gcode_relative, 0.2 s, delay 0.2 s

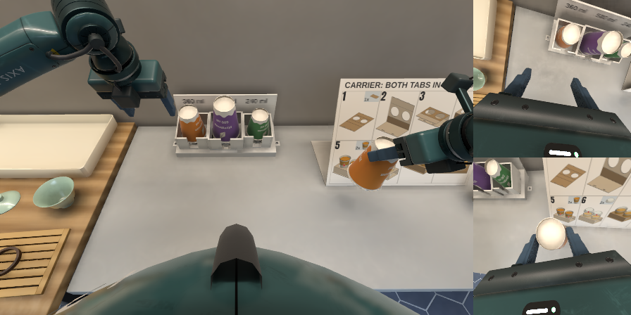R 408 -305 227, 55 15 -82, 26 -96 0, 54. L 497 183 266, 38 -2 -93, 0 -100 2, 79. Base. Head 0 49. Camera 108 0 554, 66 0 -75, 0 -100 0

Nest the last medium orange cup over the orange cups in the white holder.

T1 G91 G1 X15.9 Y39.1 Z17.0 A-0.4 B-1.5 C0.0 S53.4
T2 G91 G1 X-28.0 Y35.6 Z8.8 A-0.2 B1.3 C-0.2 S79.0
